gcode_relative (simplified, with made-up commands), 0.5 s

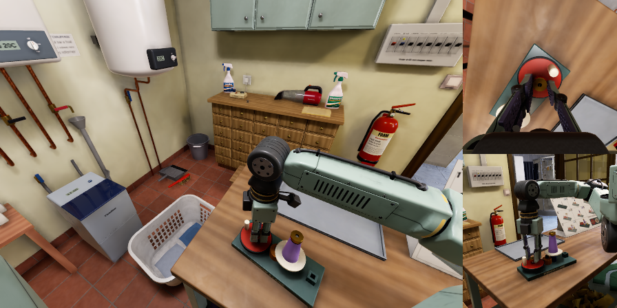R 512 113 910, 0 0 -100, 90 44 0, 27. Base. Camera 233 43 1355, 72 40 -57, 49 -87 0

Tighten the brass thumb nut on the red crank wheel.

G91 G1 X-3.9 Y1.0 Z-0.4 A0.0 B0.0 C-61.8 S19.7
